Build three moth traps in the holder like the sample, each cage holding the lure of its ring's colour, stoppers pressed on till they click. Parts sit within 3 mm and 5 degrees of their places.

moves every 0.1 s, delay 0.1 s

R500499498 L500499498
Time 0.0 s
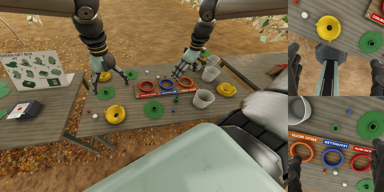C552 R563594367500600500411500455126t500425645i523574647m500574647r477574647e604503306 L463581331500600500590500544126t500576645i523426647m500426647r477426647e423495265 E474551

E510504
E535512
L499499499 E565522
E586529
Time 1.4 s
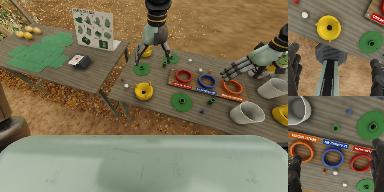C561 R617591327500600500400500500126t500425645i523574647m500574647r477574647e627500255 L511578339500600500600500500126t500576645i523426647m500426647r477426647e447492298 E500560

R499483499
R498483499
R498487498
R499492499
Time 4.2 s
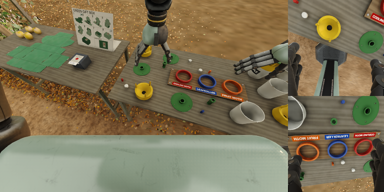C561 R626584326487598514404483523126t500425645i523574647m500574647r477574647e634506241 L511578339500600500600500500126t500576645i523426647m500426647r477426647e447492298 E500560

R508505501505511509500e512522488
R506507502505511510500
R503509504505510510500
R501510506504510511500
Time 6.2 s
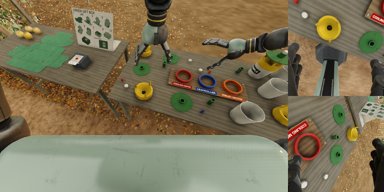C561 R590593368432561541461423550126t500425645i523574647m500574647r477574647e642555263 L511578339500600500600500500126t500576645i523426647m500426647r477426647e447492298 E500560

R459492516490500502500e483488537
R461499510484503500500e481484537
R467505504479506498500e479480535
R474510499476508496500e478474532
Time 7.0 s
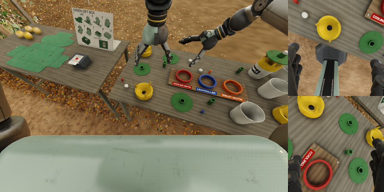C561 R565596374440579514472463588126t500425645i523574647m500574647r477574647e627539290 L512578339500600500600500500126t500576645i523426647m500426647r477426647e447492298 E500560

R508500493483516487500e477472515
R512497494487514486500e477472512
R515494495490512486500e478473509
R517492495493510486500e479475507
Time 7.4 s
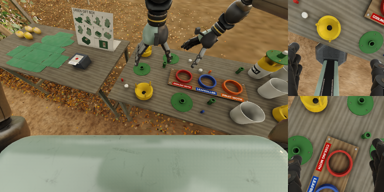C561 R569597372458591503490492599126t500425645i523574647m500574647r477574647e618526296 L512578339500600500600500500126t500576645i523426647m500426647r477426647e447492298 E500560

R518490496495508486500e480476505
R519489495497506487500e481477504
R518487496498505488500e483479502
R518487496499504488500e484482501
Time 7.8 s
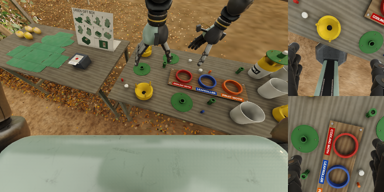C561 R578594371477597500502501600126t500425645i523574647m500574647r477574647e610516297 L512578339500600500600500500126t500576645i523426647m500426647r477426647e447492298 E500560

R517487496500503489500e486484500
R515488496500501491500e487487500
R513489496500501493500e488488501
R510491496500501494500
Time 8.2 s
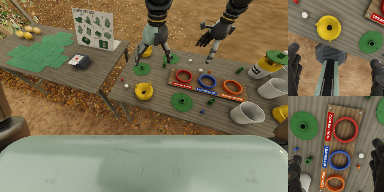C561 R586588369492600500507501600126t500425645i523574647m500574647r477574647e606508296 L512578339500600500600500500126t500576645i523426647m500426647r477426647e447492298 E500560

R508492497500501495500
R505494497500501497500
R502496498500500498500
hold
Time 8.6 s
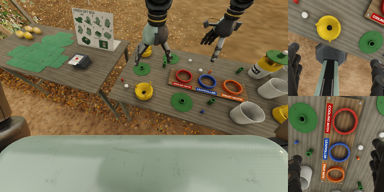C561 R591586369499600500509500600126t500425645i523574647m500574647r477574647e604505295 L512578339500600500600500500126t500576645i523426647m500426647r477426647e447492298 E500560

R499499499
hold
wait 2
Lt500504498i500495498m500495498r500495498
Lt500514492i500486493m500486493r500486493
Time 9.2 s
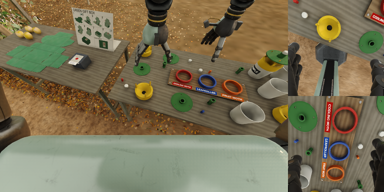C561 R591585369500600500508500600126t500425645i523574647m500574647r477574647e603505295 L512578339500600500600500500126t500576645i523426647m500426647r477426647e447492298 E500560

Lt500522484i500479487m500479487r500479487
Lt500523482i500480487m500480487r500480487
Lt500517485i500483487m500483487r500483487
Lt500510491i500490492m500490492r500490492
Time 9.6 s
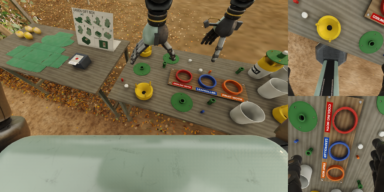C561 R591585369500600500508500600126t500425645i523574647m500574647r477574647e603505295 L512578339500600500600500500126t500595631i523405635m500405635r477405635e447492298 E500560

hold
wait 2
Rt500495498i500505498m500505498r500505498
Rt500486491i500515492m500515492r500515492
Rt500478484i500523486m500523486r500523486
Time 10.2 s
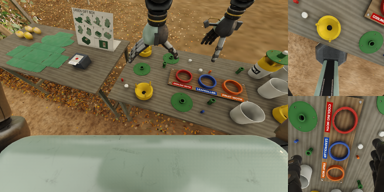C561 R591585369500600500508500600126t500424645i523574646m500574646r477574646e603505295 L512578339500600500600500500126t500602625i523399629m500399629r477399629e447492298 E500560

Rt500477482i500523484m500523484r500523484
Ri500516488m500516488r500516488
Rt500490491i500509493m500509493r500509493
hold
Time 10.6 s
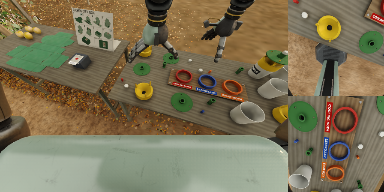C561 R591585369500600500508500600126t500402629i523598631m500598631r477598631e603505295 L512578339500600500600500500126t500602625i523399629m500399629r477399629e447492298 E500560

hold
hold
B500496499
B499489498
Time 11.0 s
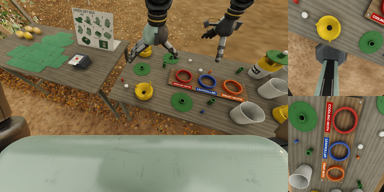C561 R591585369500600500508500600126t500398625i523603628m500603628r477603628e603505295 L512578339500600500600500500126t500602625i523399629m500399629r477399629e447492298 E500560

B498481497
B497473496
B496466495
B496460494
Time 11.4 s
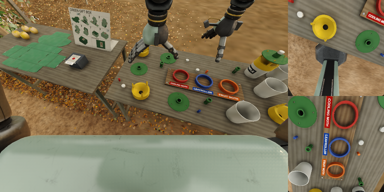C561 R591585368500600500508500600126t500398625i523603628m500603628r477603628e605505295 L512578339500600500600500500126t500602625i523399629m500399629r477399629e448492298 E500560

B495454493
B495448492
B494444491
B494441491
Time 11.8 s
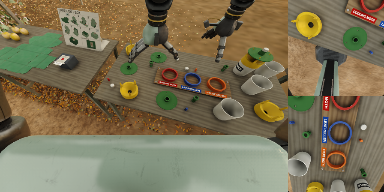C561 R591585368500600500508500600126t500398625i523603628m500603628r477603628e604505295 L512578339500600500600500500126t500602625i523399629m500399629r477399629e448492298 E500560

B494439491
B494437490
B493436490
B493436490
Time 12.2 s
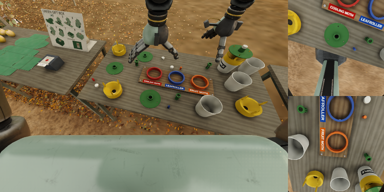C561 R591585368500600500508500600126t500398625i523603628m500603628r477603628e603505295 L512578339500600500600500500126t500602625i523399629m500399629r477399629e447492298 E500560

B493437490
B494439490
B494442491
B494448492
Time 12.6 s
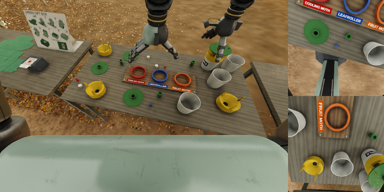C561 R591585369500600500508500600126t500398625i523603628m500603628r477603628e603505295 L512578339500600500600500500126t500602625i523399629m500399629r477399629e447492298 E500560

B495451492
B496457493
B496463494
B497471495
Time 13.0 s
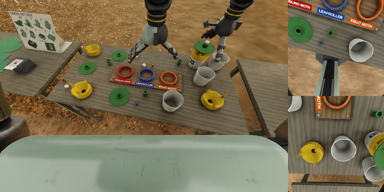C561 R590585369500600500508500600126t500398625i523603628m500603628r477603628e603505295 L511578339500600500600500500126t500602625i523399629m500399629r477399629e446492298 E500560

B498477497
B498485498
B499493499
hold
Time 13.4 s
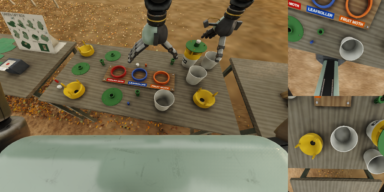C561 R590586369499600500508500600126t500398625i523603628m500603628r477603628e602505295 L511578339500600500600500500126t500602625i523399629m500399629r477399629e446492298 E500560

hold
hold
hold
hold
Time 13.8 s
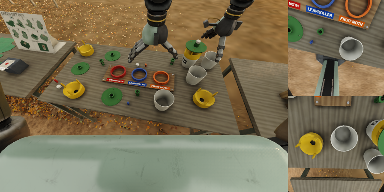C561 R591585369500600500508500600126t500398625i523603628m500603628r477603628e604505295 L512578339500600500600500500126t500602625i523399629m500399629r477399629e447492298 E500560

hold
hold
hold
hold
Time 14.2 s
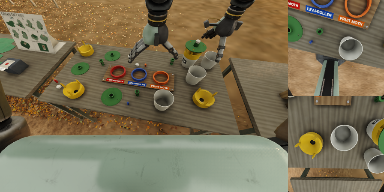C561 R591585369500600500508500600126t500398625i523603628m500603628r477603628e603505295 L512578339500600500600500500126t500602625i523399629m500399629r477399629e447492298 E500560

R500505500500496500500i500499501m500499501r500499501
R503513501500492500500t500504503i500495503m500495503r500495503
R505523504500487500500t500507507i500491506m500491506r500491506
R506530506501483500500t500510509i500489507m500489507r500488507
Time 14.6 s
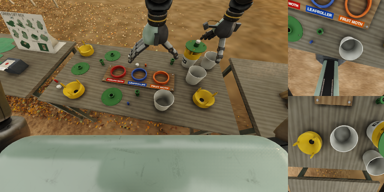C561 R592588369500600499503501600126t500398625i523601629m500601629r477601629e604506296 L512578339500600500600500500126t500602625i523399629m500399629r477399629e447492298 E500560

R507536507501482500500t500511509i500488507m500488507r500488507
R508540507501482500500t500512509i500489507m500489507r500489507e505526513
R508542507501481500500t500510508i500493505m500493505r500495504e505532516
R508540507500481500500t500504503i500496503m500496503r500496503e504533514
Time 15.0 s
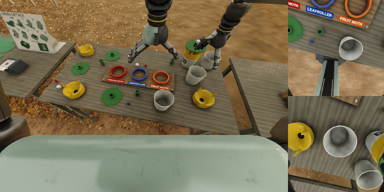C561 R595604373500600500476500597126t500409635i523588638m500588638r477588638e606514300 L512578339500600500600500500126t500602625i523399629m500399629r477399629e447492298 E500560

R507534507501482500500t500504503i500496503m500496503r500496503e503530512
R506529505501483500500t500504502i500497501m500497501r500497501e502527510
R504519503501486499500t500510505i500495502m500495502r500495502e499517507
R502512501501490499500t500502501i500499500m500499500r500499500
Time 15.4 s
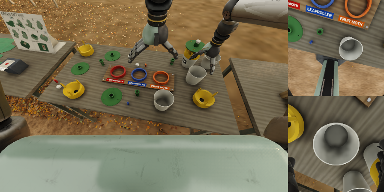C561 R598620376499600500451500587126t500415639i523583641m500583641r477583641e608527304 L512578339500600500600500500126t500602625i523399629m500399629r477399629e447492298 E500560

R500504500501494500500t500507503i500497502m500497502r500497502
R499500499500498500500t500512505i500494503m500494503r500494503
Rt500515506i500492504m500492504r500493504
Rt500494497i500503499m500503499r500503499
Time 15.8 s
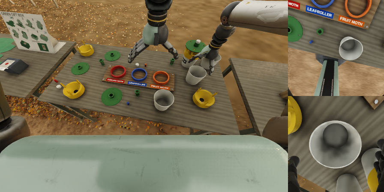C561 R599623377500600501442499581126t500423643i523579643m500579643r477579643e608528305 L512578339500600500600500500126t500602625i523399629m500399629r477399629e447492298 E500560

R499500498t500489495 L498500498500499500500t500498501i500502501m500502501r500502501
R499505498 L496504494500496500500t500495505i500506504m500506504r500506504
R499512498 L494509489500492500500t500492508i500509506m500509506r500509506
R499519499e501519505 L490515483500487500500t500489509i500511507m500511507r500511507
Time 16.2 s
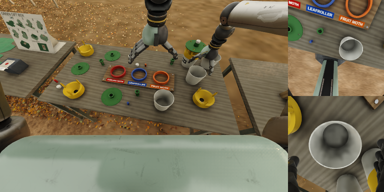C561 R599624377500600501442500582126t500419641i523581643m500581643r477581642e608529305 L511579338500600500600500503126t500601626i523401631m500401631r477401631e446492298 E500560

R499524499t500506504i500498501m500498501r500498501 L486520479500484500500t500488510i500512508m500512508r500512508
R500524498t500510504i500494503m500494503r500495503 L484524475500482500500t500488509i500510507m500510507r500510507
R499520499t500513504i500491504m500491504r500491504 L483526472500482500500t500495503
R499513499t500510502i500489503m500489503r500489503e498514504 L482527471500482499500t500495503i500504502m500504502r500504502
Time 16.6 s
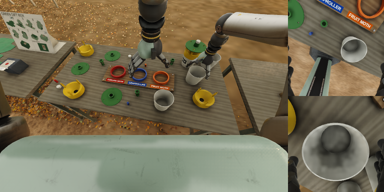C561 R599634376500600500442500582126t500421643i523580643m500580643r477580643e609536306 L506588330500600500597500525126t500589637i523414639m500414639r477414639e437496302 E500560

R499507498t500504501i500490502m500490502r500489502e500512502 L483526472500482499500t500496502
Rt500491497i500491501m500491501r500491501 L485523475500482500500t500493504i500503501m500503501r500503501
Rt500487495i500491500m500500501r500491500 L488519479500482500500t500500501i500500501m500500501r500500501
Rt500489496i500495500r500495500 L491514484499485500500t500501499i500499500m500499500r500499500
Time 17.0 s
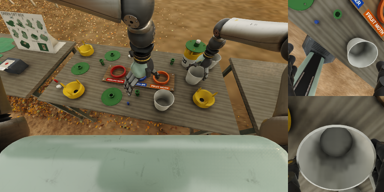C561 R599638377500600501442499582124t500427644i523567647m500569646r477567646e610540307 L500599318501600500586499550126t500584640i523418642m500418642r477418642e429503306 E500560

Ri500496500r500495500 L494508490499489500500t500497501i500502501m500502501r500502501
Rt500508503i500500501m500498500r500499500 L496504495t500499500i500501500m500501500r500501500
R499498499t500515506i500498501m500495501r500498501 Lt500501500
R499494499t500511504i500497500m500498500r500497500 L499499499500500500500i500499499m500499499r500499499
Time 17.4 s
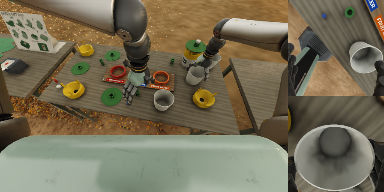C561 R599638377500600501442500582126t500418641i523561647m500570647r477561646e609540307 L497603314501600500577500564126t500582641i523419643m500419643r477419643e426506307 E500560

R498488499i500501499r500498500 L499499499t500501500
R494480499500499500500t500507503i500498500m500497501r500495501
R487474499500497500500t500510503i500495501m500493502r500492501 Li500499500m500499500r500499500
R473473499500496500500t500511504i500493502m500492503r500491502e489484504
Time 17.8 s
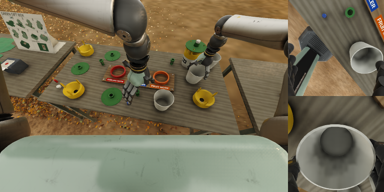C561 R599634377500600501442499581126t500426644i523562647m500570646r477562646e609538306 L497603314501600500577500564126t500584640i523419642m500419642r477419642e426506307 E500560

R460476499500497500500e484484507
R451481500500497500500m500493502e480489510
R448486500500497500500e477494512
R447491500500496500500e474496513
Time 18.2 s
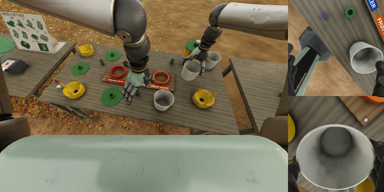C561 R583625377500600501438499578125t500426644i523561647m500568647r477561647e604532308 L497604314501600500577500564126t500584640i523418642m500418642r477418642e426506308 E500560

R446493500500496500500
R446495499500497500500
R446496499500497501500
R446498500500496501500
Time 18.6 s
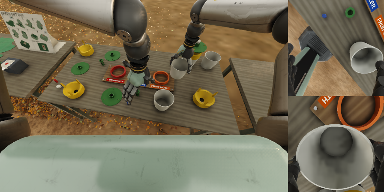C561 R561621377500600501434500575124t500426644i523561647m500568647r477561647e594530313 L497603314501600500577500564126t500584640i523418642m500418642r477418642e426506307 E500560

R449501500500496500500e463503513
R458505499500497500500e467502510
R469508499500497500500e475505507
R484509499500497500500
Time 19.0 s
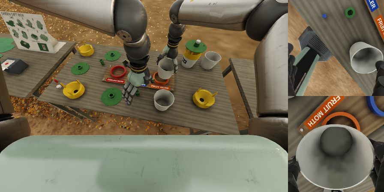C561 R539623377500600500430500571124t500426644i523561647m500568647r477561647e580530318 L497604314501600500577500564126t500584640i523418642m500418642r477418642e427506307 E500560

R495509499500497501500
R500506498501498501500
R500502498501499500500
R500498499
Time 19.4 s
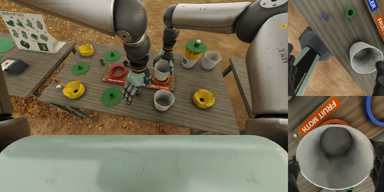C561 R535627377499600501427499568124t500426644i523561647m500568647r477561647e577533319 L497603314501600500577500564126t500584640i523418642m500418642r477418642e427506307 E500560

Rt500510503
hold
hold
L500499498
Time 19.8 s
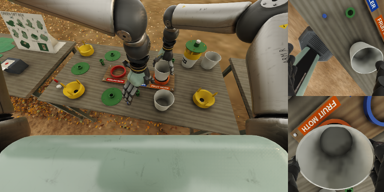C561 R535626377500600501427499568124t500426644i523561647m500567647r477560647e577533319 L497603314501600500577500564126t500584640i523418642m500418642r477418642e427506307 E500560

R501499499
hold
R500499499
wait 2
R500501498499500499500
